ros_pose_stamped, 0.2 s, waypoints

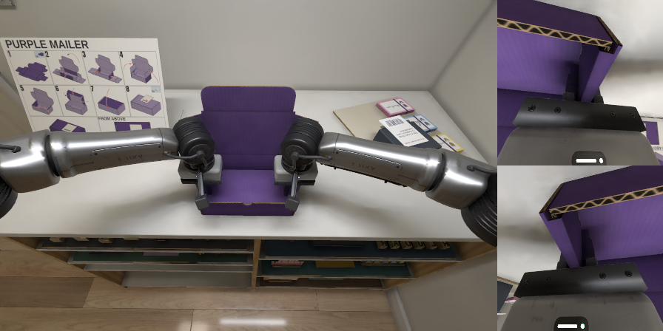R 554 -102 21, 0 0 -100, 0 100 0, 9. L 555 118 20, 0 0 -100, 0 100 0, 9. Base. Head 1 52. Camera 235 1 523, 61 1 -79, 2 -100 0
right_pose: {position: {x: 0.5541, y: -0.1025, z: 0.0208}, orientation: {x: 0.000, y: -1.000, z: 0.000, w: 0.001}}
right_gripper: {position: 0.0093}
left_pose: {position: {x: 0.5546, y: 0.1180, z: 0.0204}, orientation: {x: -0.002, y: 1.000, z: -0.001, w: 0.000}}
left_gripper: {position: 0.0094}
base: {forward: 0.0000, left: 0.0000, turn_left: 0.000}
head: {pan: 0.015, tilt: 0.909}

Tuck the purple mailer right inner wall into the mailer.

right_pose: {position: {x: 0.5465, y: -0.1036, z: 0.0202}, orientation: {x: 0.011, y: -1.000, z: 0.000, w: 0.000}}
right_gripper: {position: 0.0074}
left_pose: {position: {x: 0.5420, y: 0.1177, z: 0.0203}, orientation: {x: -0.012, y: 1.000, z: 0.000, w: 0.001}}
left_gripper: {position: 0.0073}
head: {pan: 0.017, tilt: 0.907}
